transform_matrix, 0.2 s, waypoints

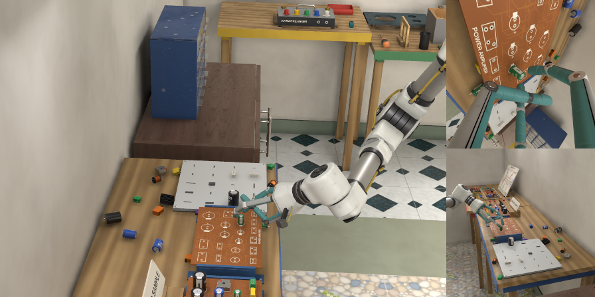R 565 -288 55, 55 -56 -62, 39 -48 78, 45, tips 0 46 164, 17 10 199, -17 10 199. Base. Camera 886 1218 1033, -15 -88 -45, -99 16 2
matrix: 0.735 0.392 0.553 0.565 0.676 -0.480 -0.559 -0.288 0.047 0.785 -0.618 0.055; gripper: 0.045; thumb: 0.000 0.046 0.164; index: 0.017 0.010 0.199; middle: -0.017 0.010 0.199
base: 0.000 0.000 0.000

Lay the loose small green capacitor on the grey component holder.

matrix: 0.736 0.392 0.553 0.565 0.676 -0.481 -0.559 -0.288 0.047 0.785 -0.618 0.090; index: 0.017 0.010 0.200
